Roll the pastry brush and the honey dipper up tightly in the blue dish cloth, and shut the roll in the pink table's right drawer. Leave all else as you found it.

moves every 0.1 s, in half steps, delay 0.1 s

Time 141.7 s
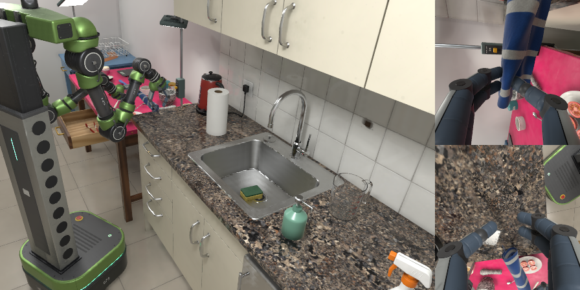C530 R431682669504600504408505460029t500476645i512522646m488522646e382696619 L384694739581523554481597487008t500511644i512486648m488485648e279698662

L359498534498496501500
L360496536
L360498536
L360498536501498502500
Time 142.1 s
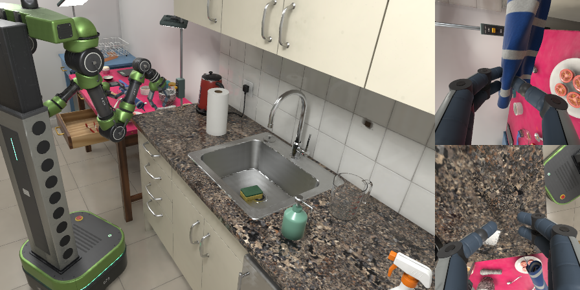C530 R431682669504600504408505460029t500476645i512522646m488522646e382696619 L361694745580524555480597486008t500511644i512486648m488485648e271699655

L360498536499498503500
L359498534499496503500
L360498536
L360500536498496501500
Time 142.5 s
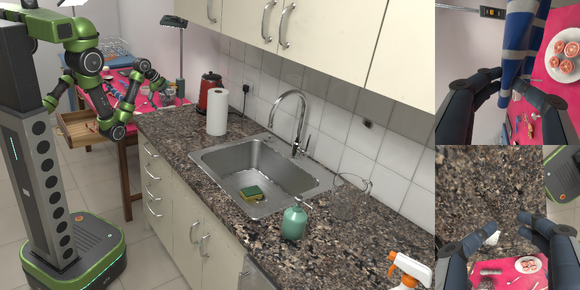C530 R431682669504600504408505460029t500476645i512522646m488522646e382696619 L339694752579525555479597486008t500511644i512486648m488485648e270699650

L363512534497498504500
L367526532495498507500
L371544532492496511500
L377558529489496513500
